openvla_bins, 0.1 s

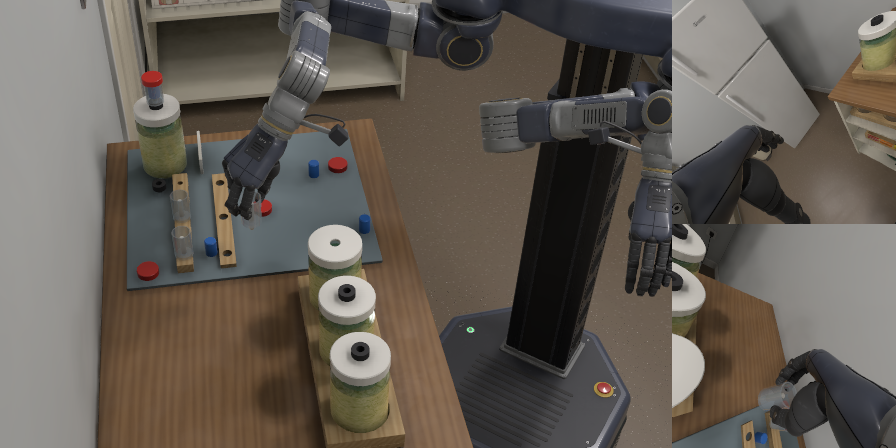R -143 -34 1640, -18 63 75, -58 55 -60, 27, tips 15 25 124, 24 66 125, 6 67 125, -10 43 56, -22 42 51. L 470 58 1529, 1 74 68, 22 -66 72, 96, tips 15 12 123, 21 -106 124, 4 -106 125, -13 -107 122, -28 -104 102. Base. Camera 2158, 0 -74 -67

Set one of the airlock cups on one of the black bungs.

138 136 113 128 127 128 32 128 128 128 128 128 128 128 128 128 128 128 128 128 128 128 128 128 128 128 128 128 255 128 128 128 128 128 128 128 128 128 128 128 128 128 128 128 128 128 128
